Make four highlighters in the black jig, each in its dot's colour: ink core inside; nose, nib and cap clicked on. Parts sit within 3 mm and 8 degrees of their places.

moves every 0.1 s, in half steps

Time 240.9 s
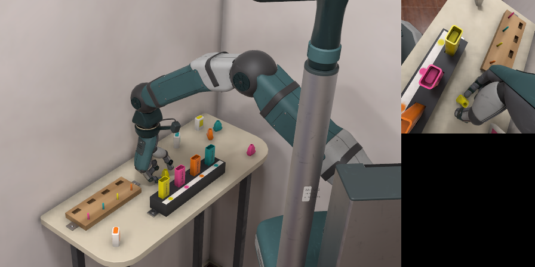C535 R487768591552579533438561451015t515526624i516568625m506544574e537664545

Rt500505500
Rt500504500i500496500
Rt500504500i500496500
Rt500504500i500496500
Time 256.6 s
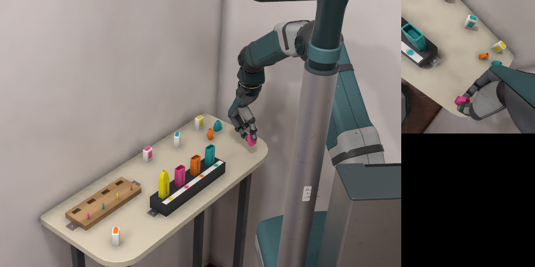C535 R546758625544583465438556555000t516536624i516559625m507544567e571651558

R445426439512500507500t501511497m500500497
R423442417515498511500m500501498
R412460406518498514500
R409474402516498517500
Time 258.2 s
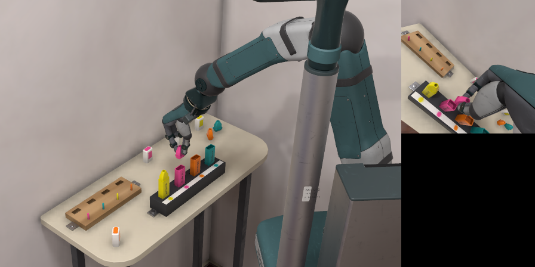C535 R498737577514599491422517561000t515537624i516559626m507545564e571630521

R500500500500500502500
R501510496503500505500
R504520491506500509500
R504528493506500507500
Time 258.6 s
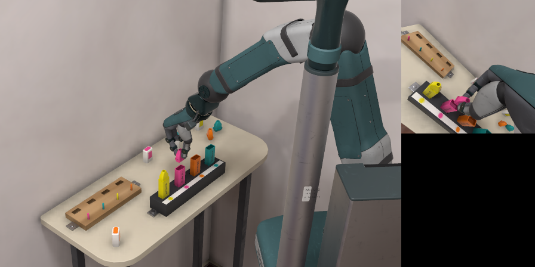C535 R499740576510599494422512561000t515537624i516559626m507545564e571630520

R501530496
R500526500
R499518504
R499510506
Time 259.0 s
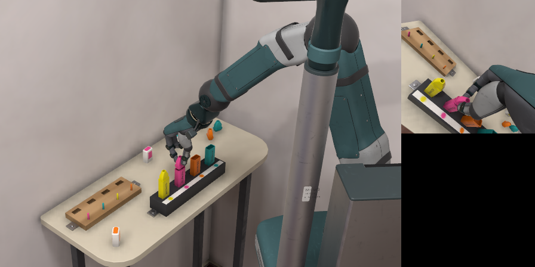C535 R498745576510599495422511561000t515537624i516559626m507545564e569631522

R499506504500502500500t502511497m500500499
R501506504
R501506504
R500508502
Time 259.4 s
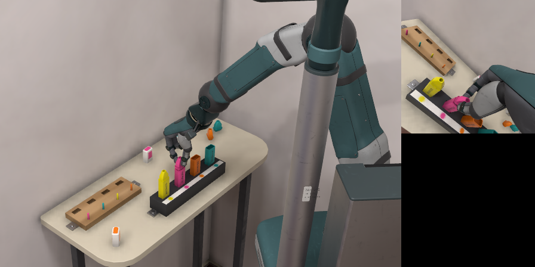C535 R498746578510599495422511562000t516537624i516560626m507545563e568632523

R500508498
hold
R500502498
hold
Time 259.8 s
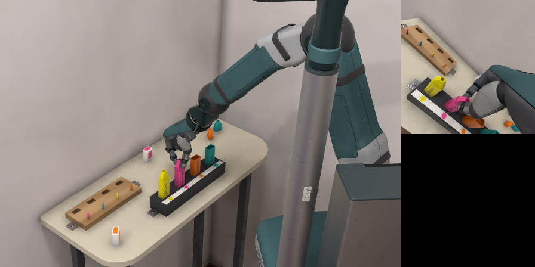C535 R498747577510599495422511562000t516537624i516560626m507545563e568632524

hold
hold
Rt503516494i503482493
R500502500t503519492i503480491
R500506500t503520492i503479491
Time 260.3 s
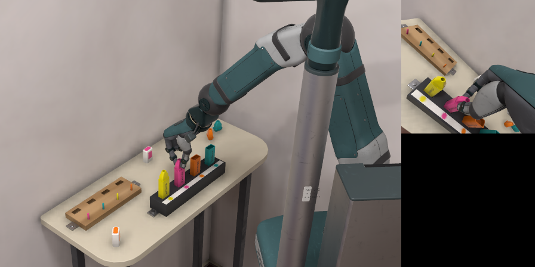C535 R498748577510599495422511562000t516537624i516559625m507545563e568632524

R500510500
R502512500500500500500
R502516500
R500518500
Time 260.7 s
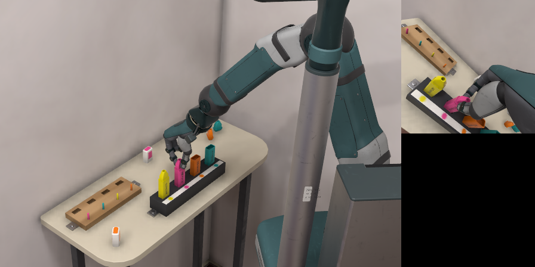C535 R498748577509599495422510562000t516537624i516558625m507545563e567632524

R500518498
hold
hold
R502508500
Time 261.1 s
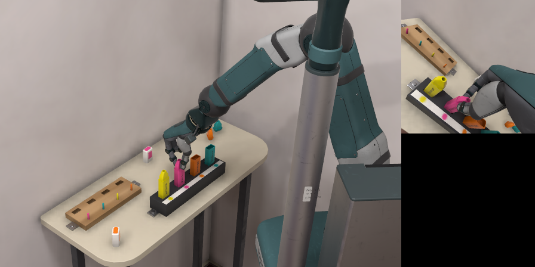C535 R498748577509599495422510562000t516537624i516558625m507545563e567633524

R502502500
R502492500
R502484500
R502480500
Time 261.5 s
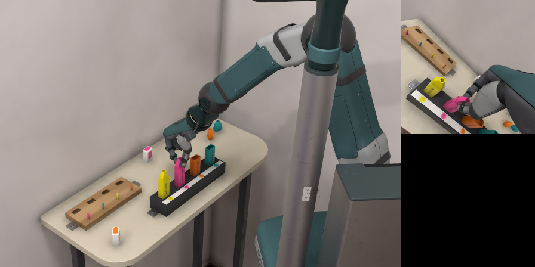C535 R498747577510599495422511562000t517536624i517558625m507545563e568632523

R500484500
R500490500
hold
hold
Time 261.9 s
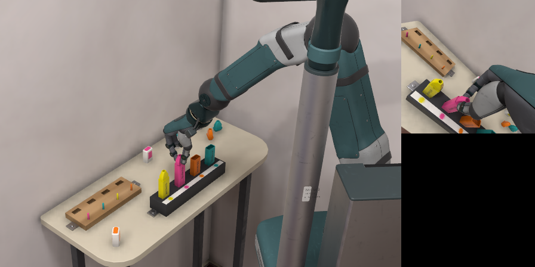C535 R498744577510599495422511562000t517536624i517558625m507545563e569631522

hold
R500510500i503482493
R500518500t502518494i502483494
R500518500t501517494i501484494
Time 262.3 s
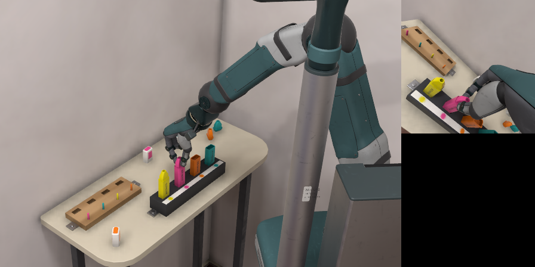C535 R498747577510599495422511562000t517537624i516559625m507545563e568632523

R500514500t501512496i501488496
Rt501504499i502496499
Rt501499500i502501500
Rt500497500i501503500
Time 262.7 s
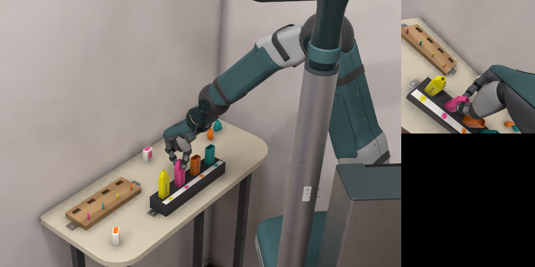C535 R498748577510599495422511562002t517535625i517560626m507545563e567632524

Rt500495500i501505500
Rt499491500i499508500m500499505
Rt498493500i498505500m500498507
Rt499496500i498502500m500499508
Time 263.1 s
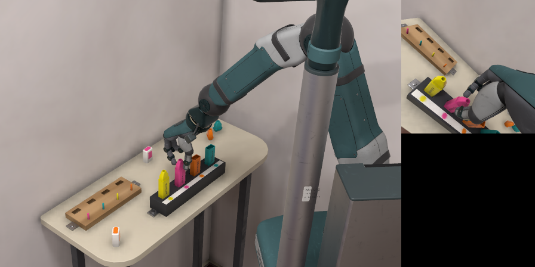C535 R498748577510599495422511562013t516527625i516567625m507543568e567632524

Rm499500506
Rm499501504
R500498500m500500502
R500490500m500500502
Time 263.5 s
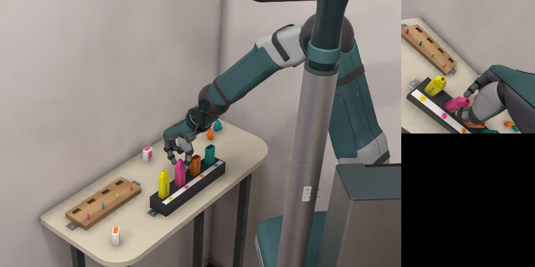C535 R498748577510599495422511562014t516526625i516567626m506543573e567632524

R500478502t499497500i499504500
R506458515501494494500
R509446537503488487500t500497500
R515460571505478476500i500501500
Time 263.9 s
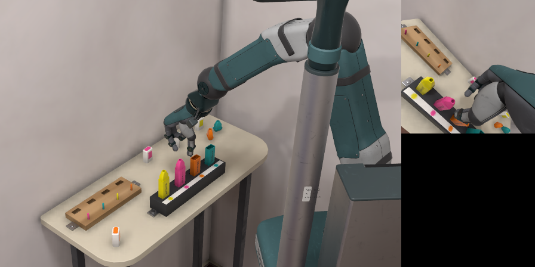C535 R500739583516599497419515557018t515523625i515571626m506543574e570631522

R521488600503468469500
R525516615502460465500
R528532621498456466500
R533536622496454466500
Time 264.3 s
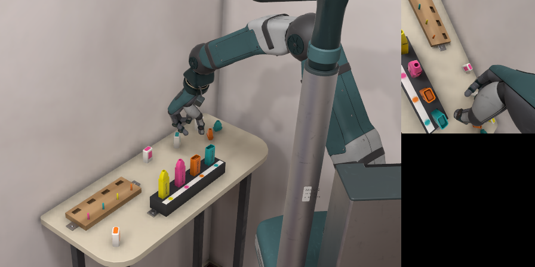C535 R506742607541591506413538531019t515523625i515571626m506543574e563639537

R533538622493454471500
R532538620492452473500
R531536616489452478500
R528532600490458482500
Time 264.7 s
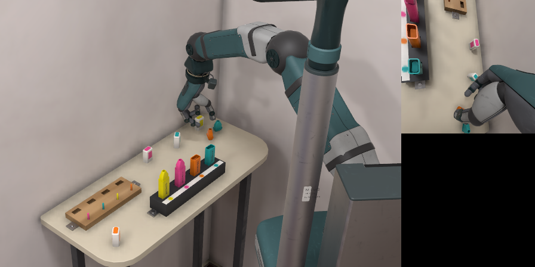C535 R513750632554583515417555497019t515523625i515571626m506543574e556658557

R523526581491466488500
R517522554492476492500
R510524533495486495500
R504522516
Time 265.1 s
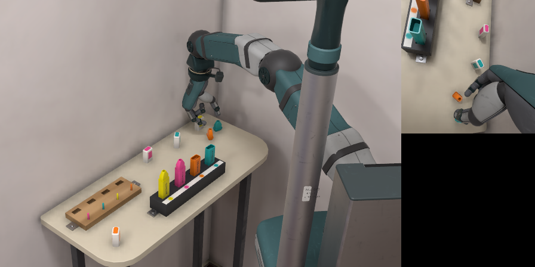C535 R517754642556581519421559482019t515523625i515571626m506543574e554675567

R501516506
hold
R500502500
R500500500500498500500
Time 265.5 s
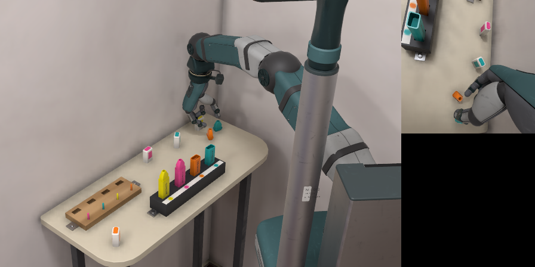C535 R517757643556581519422559481019t515523625i515571626m506543574e554676568

hold
hold
R500506500
R500514500
